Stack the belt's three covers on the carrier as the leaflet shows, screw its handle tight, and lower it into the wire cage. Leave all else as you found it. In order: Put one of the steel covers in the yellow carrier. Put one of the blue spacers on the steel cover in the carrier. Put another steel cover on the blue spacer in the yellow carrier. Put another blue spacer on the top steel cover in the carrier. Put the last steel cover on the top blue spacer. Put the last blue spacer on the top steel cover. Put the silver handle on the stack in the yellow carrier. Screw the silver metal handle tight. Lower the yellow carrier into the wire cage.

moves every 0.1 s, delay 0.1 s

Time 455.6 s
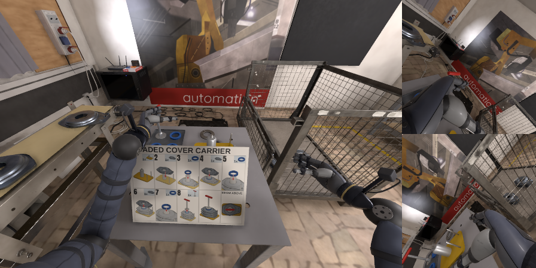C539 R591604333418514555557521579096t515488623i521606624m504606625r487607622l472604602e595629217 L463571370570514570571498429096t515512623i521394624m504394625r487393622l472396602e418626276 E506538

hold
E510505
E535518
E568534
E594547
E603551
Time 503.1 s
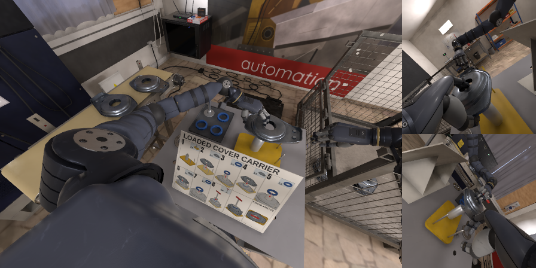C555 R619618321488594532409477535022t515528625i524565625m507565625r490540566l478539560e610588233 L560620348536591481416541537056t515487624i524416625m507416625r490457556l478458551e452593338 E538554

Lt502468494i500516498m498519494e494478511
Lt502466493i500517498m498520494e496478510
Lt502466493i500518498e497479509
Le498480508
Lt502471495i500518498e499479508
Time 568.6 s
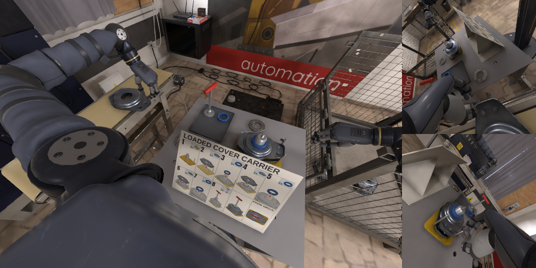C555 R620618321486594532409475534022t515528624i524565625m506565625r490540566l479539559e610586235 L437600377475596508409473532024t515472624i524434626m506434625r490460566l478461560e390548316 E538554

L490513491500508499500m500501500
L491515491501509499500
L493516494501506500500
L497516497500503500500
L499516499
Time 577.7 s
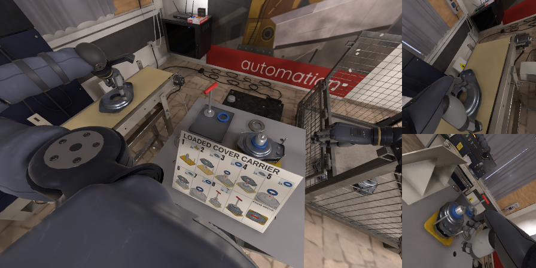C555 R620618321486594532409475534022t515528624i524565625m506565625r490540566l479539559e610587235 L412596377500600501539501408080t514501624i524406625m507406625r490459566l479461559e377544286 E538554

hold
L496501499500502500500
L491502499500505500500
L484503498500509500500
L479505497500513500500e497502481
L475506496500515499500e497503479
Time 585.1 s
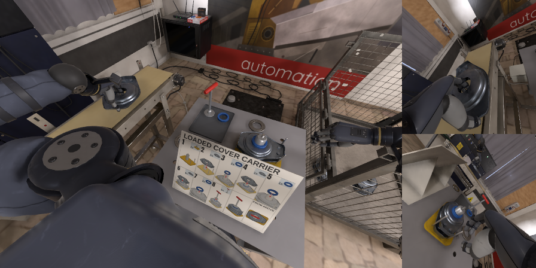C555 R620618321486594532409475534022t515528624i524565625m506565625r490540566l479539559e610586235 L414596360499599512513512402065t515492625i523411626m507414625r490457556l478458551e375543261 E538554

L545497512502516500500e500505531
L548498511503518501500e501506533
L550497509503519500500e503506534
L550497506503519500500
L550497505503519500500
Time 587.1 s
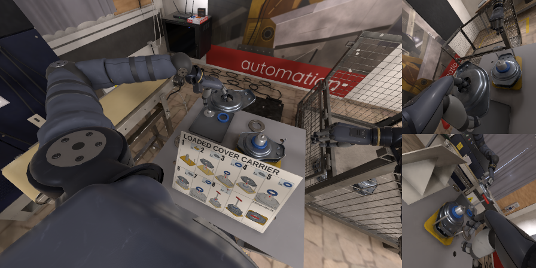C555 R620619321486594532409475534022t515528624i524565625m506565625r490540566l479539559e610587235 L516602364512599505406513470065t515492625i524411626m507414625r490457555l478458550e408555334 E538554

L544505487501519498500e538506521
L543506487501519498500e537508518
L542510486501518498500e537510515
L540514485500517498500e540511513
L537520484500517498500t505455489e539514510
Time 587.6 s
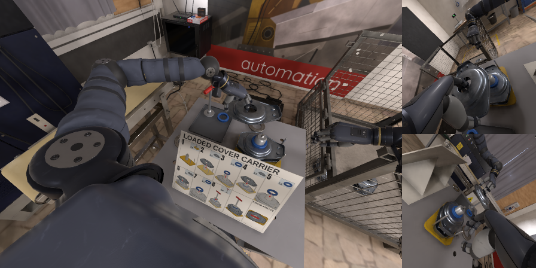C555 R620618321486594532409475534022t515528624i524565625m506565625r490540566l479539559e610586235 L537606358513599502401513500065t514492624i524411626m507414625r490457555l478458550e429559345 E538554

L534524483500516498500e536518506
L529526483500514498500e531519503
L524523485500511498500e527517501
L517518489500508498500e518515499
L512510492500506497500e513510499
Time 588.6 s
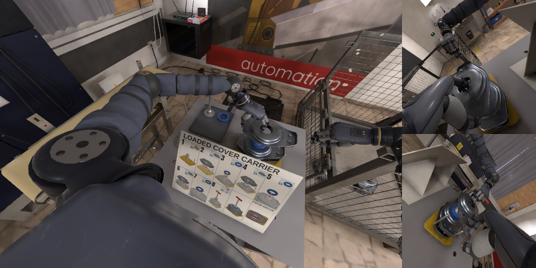C555 R620618321486594532409475534022t515528624i524565625m506565625r490540566l479539559e610586235 L558624347513599497406513533065t515493625i524411626m507414625r490457555l478458550e453570348 E538554

L500497499499500498500
L499497499499500497500
Lt505454489i500522498m497522495
L499497500499500498500
hold
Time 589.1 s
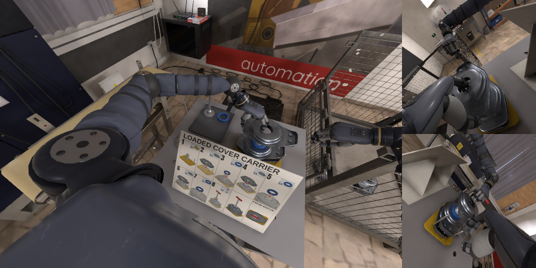C555 R620618321486594532409475534022t515528624i524565625m506565625r490540566l479539559e610586235 L558624347514599496407515533065t515493625i524411626m507414625r490457555l478458550e452570348 E538554

L500497499
hold
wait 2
L499496498
hold
hold
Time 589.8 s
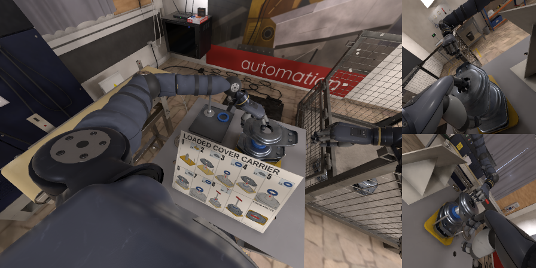C555 R620618321486594532409475534022t515528624i524565625m506565625r490540566l479539559e610586235 L558623347514599495407515533065t517493625i524411626m506414626r490457555l478458550e452570348 E538554

hold
R493502502 L500503499499500498500
R486505505 L500509499498501497500
R479508508m500499500 L500513498
R475509510m501500500 L500513498499501497500
R473510510t501505499i500498500m500498499r500500499 L500512498t502454488m499521495
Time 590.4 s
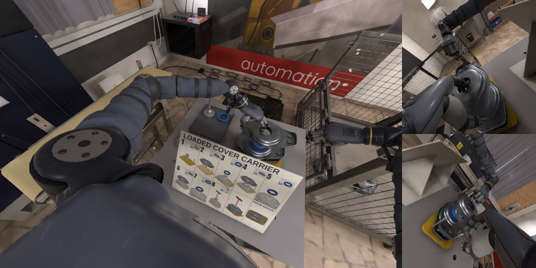C555 R615620323486594532409475534022t515528624i524565625m506565625r490540566l479539559e608589235 L558627346515599494407516533065t517493625i524411626m506414626r490457555l478458550e452572347 E538554

R475510509t501500500i500501500m501500500r500500501 L499510499
R482510506t500505499i500498499m500498499r500500499 L499508499
R489511503t501509498i499496499m500495499r500500497l501501498 L499507499
R495512501t501512497i499494499m499494498 L500503499
R498514500t499495501i500501501m500502501r500500501l500500501
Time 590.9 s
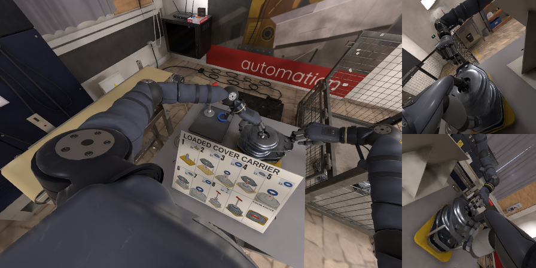C555 R604626328486594532409475534016t515532623i524564625m507564624r490540565l479539559e604595236 L558634346516599493407517534065t516493625i524411626m507414626r490457555l478458550e453576346 E538554

R499513500
R499511499500500499500t499491502
R500506499r500500501
R500502499i500501500
L500497500499501498500
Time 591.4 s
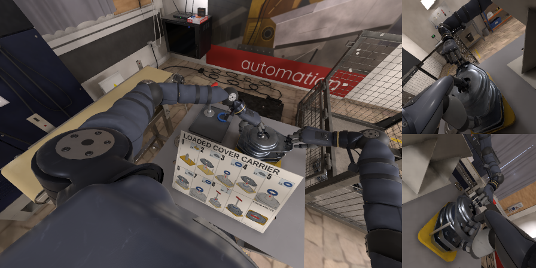C555 R603633328486594531409475534019t515530624i524564625m506564625r490540566l478539559e602596236 L558635346516599494407517534065t516493625i524411626m507414626r490457555l478458550e453577346 E538554

Rt500504500i500496500m500496500
Rm500495500
Rt500504500i500495500m500495500 L499497498
Rt500503500i500494500m500495500
Rt500503500i500494500m500495500
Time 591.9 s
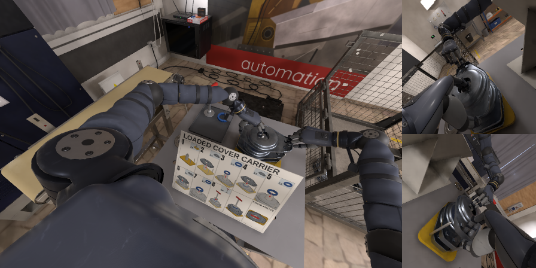C555 R603633328486594531409475534012t515533624i524561626m506560625r490540566l478539560e602596237 L558635346516599493408517534065t516493625i524411626m507414626r490457555l478458550e453577346 E538554

Rt500503501m500500499
Rt500503500i500499499m500501499
Rt500505500
Rt500505500
Rt500503500
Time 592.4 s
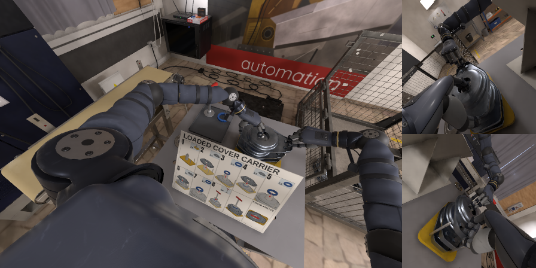C555 R603633328486594531409475534006t515538624i524559626m507559625r490540566l478539560e602596237 L558635346515599493408517534065t516492624i524410626m507414626r490457555l478458550e453577346 E538554

Rt501514494i498490497m499492497r500500499l500500499
Rt504529485i496482493m499485493r500500497l501500497
Rt506539475i495476488m498480488
Rt506538476i495477489m498481489r500500497l501501497
Ri496476489m497480489r500500497
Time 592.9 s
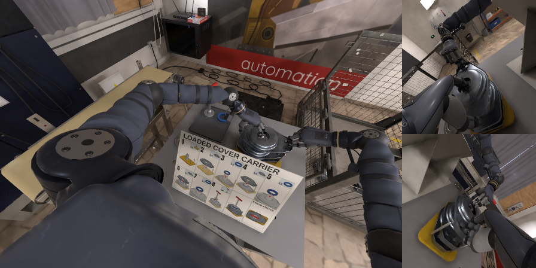C555 R603633328486594531409475534001t515541624i523558626m507558625r490540564l479539558e602596237 L558635346515599493408517534065t515492624i524410626m507414626r490457555l478458550e453577346 E538554

Ri495477489r500500497l500500498
Rr500500497l500500498
hold
Rt505537477r500501497l500501498
hold
R499499500
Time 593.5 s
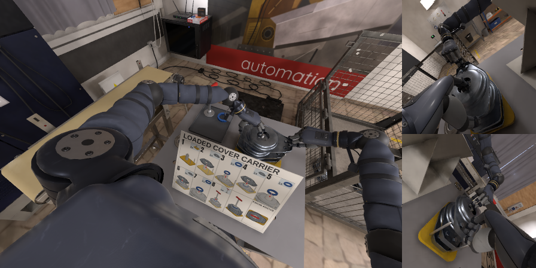C555 R603633328486594531409475534001t515542623i523558626m508558625r490541558l479540553e602596237 L558635346515599493408517534065t515492624i524410626m507414626r490457555l478458550e453577346 E538554

Rr499501499l500501499
hold
Lt505455489m498522495
Rr500501499l500501499 L500497499
L500499499500500499500t502476497i500511500m499511498
R499500499 Lt499500500i500499500m501500500
Lt499501500i500498500m500498500
Lt500501500i500497500m500497500
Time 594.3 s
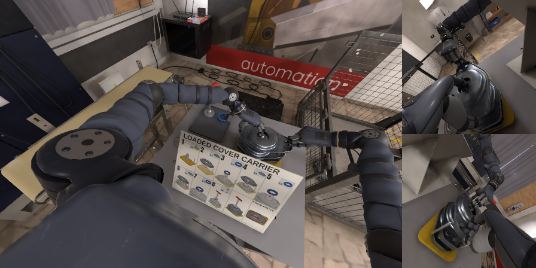C555 R603633328486594531409475534001t515542623i523557626m508557625r490542556l478542551e602596237 L558635346515599494408516535066t516493624i524410626m507414626r490457555l478458550e453577346 E538554

Rt505536478m497478487r500501500 Lt500507499i500494500m499494500r500501502l500501501
Lt500509500i500493500m499493500r500502504l500501503
Lt500505500i500497500m500497500r500502507l501502506
Lt500501500i500502499l501501504
L499496500t500498500i500505500m500500499
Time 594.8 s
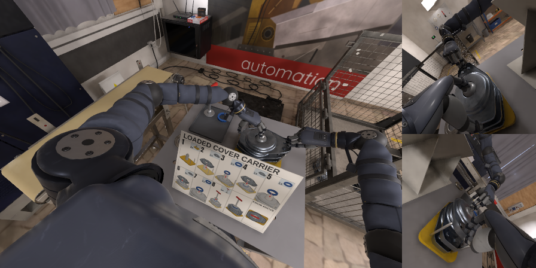C555 R603634328486594531409476534000t515543623i523558626m506558625r490543556l478542551e602597237 L559635346516598493408518534082t515502624i524402626m506407626r490459560l478460554e453577346 E538554

L498488500r500500502l500500502
L497481502t500499500r500500502
Rt505535479i496475488 L496478506r500500502
R502499500 L495477511500499501500r500500502l500500502e497485504
R502505500 L493479518501498501500
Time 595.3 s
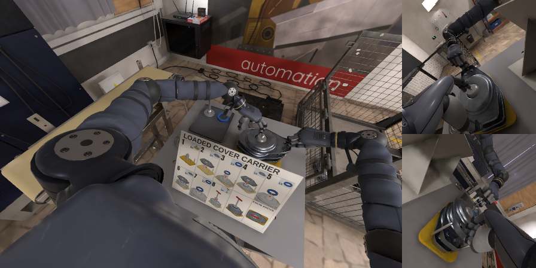C555 R603634328486594531409476534000t515543623i523558626m506558625r490543556l478542551e602597237 L557628347517598493408518534077t515500624i524407626m506407625r490459564l478460558e451574347 E538554

R501510499 L491484522502494501500t500501500i500498500m500498500l501500501
R501513499 L491493521502488501500l501501501
R500512500 L491499520503485502500t500503500i500497500m500497500
R500509500 L491501520504483503500t500502500
R499505500 L492501521505483503500t500503500i500498500m500497500
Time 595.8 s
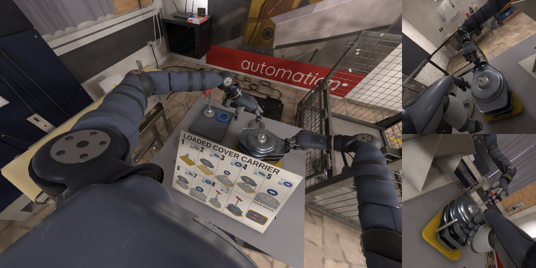C555 R603639328486594531409475534000t515542623i523558626m506558625r490543556l478542551e601598237 L553622357515599498404515523080t515501624i524406626m506406625r490459566l479461560e447568348 E538554

R500502500 L492501520505483502500
Rt502520491i499488495m499489494 L491503520504483502500t500502500i500498500m500497500
Rt500501500i500501500m500500501 L491504521504482502500i500498500
Rt500499500i500502500m500502500 L492507523504482503500t500501500i500498500e501496501
Rt500498500i499503500m500503500e503498499 L492511523503483503500t500501500e503498501
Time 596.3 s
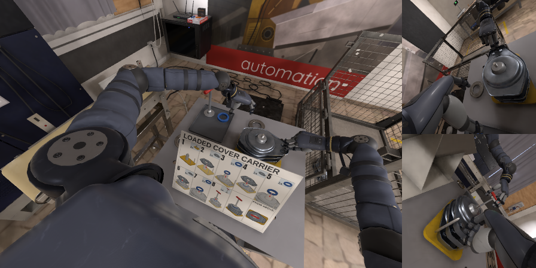C555 R603641328486594532409475534001t515541624i523557626m506557625r490543556l478542551e601598238 L549623369509599509401510492088t515505624i524402626m506402625r490459566l479461560e443565348 E538554

Rt500498499i499503500m500503499 L491514524503483503500
Rt500493500i500505500m500506500r500499502l500499501 L490517525503483504500
R499500500t500492500i501503499m500504500r500500504l501498504 L490519526503482504500
Ri501501500m500501501r500499503l500499503 L490522527503482504500
Rm500499500r500497504l501498505 L491523527503483504500
